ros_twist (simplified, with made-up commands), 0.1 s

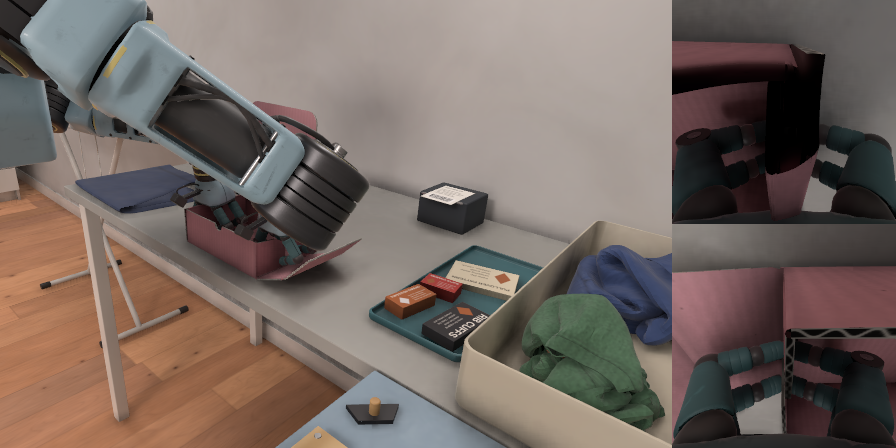R 468 -101 7, 25 1 -97, -1 100 0, 0, tips 19 -5 109, 19 9 109, -19 7 107, -19 -7 107. L 466 109 -6, 16 -1 -99, -2 100 -1, 7, tips 19 13 107, 19 -10 105, -19 -12 107, -19 13 108. Base. Camera -69 -676 404, 70 61 -38, 67 -74 5

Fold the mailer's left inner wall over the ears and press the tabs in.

right_twist: {linear: {x: 0.000, y: 0.000, z: 0.000}, angular: {x: 0.00, y: 0.00, z: 0.00}}
right_gripper: {position: 0.000}
right_thumb: {thumb_x: 0.000, thumb_y: 0.000, thumb_z: 0.000}
right_index: {index_x: 0.000, index_y: 0.000, index_z: 0.000}
right_middle: {middle_x: 0.000, middle_y: 0.000, middle_z: 0.000}
right_ring: {ring_x: 0.000, ring_y: 0.000, ring_z: 0.000}
left_twist: {linear: {x: 0.008, y: -0.002, z: 0.004}, angular: {x: 0.03, y: -0.12, z: 0.03}}
left_gripper: {position: 0.007}
left_thumb: {thumb_x: 0.000, thumb_y: -0.014, thumb_z: 0.003}
left_index: {index_x: 0.000, index_y: 0.000, index_z: 0.000}
left_middle: {middle_x: 0.000, middle_y: 0.000, middle_z: 0.000}
left_ring: {ring_x: 0.000, ring_y: 0.000, ring_z: 0.000}
cmd_vel: {linear: {x: 0.000, y: 0.000}, angular: {z: 0.00}}
